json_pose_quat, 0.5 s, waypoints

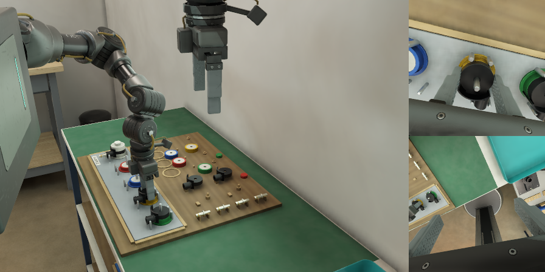R 456 -31 1308, 0 0 -100, 0 -100 0, 110. L 358 375 872, 4 1 -100, 25 -97 0, 47. Base. Camera 317 -689 1539, 18 89 -42, 98 -21 -1
{"right": {"position": [0.456, -0.031, 1.308], "rotation": [0.000, 1.000, 0.000, 0.000], "gripper": 0.110}, "left": {"position": [0.358, 0.375, 0.872], "rotation": [0.002, -0.992, -0.127, -0.020], "gripper": 0.047}, "base": [0.000, 0.000, 0.000]}

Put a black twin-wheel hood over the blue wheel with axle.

{"right": {"position": [0.456, -0.031, 1.307], "rotation": [0.000, 1.000, 0.000, 0.003]}, "left": {"position": [0.359, 0.375, 0.881], "rotation": [0.003, -0.991, -0.129, -0.024], "gripper": 0.058}, "base": [0.000, 0.000, -0.001]}
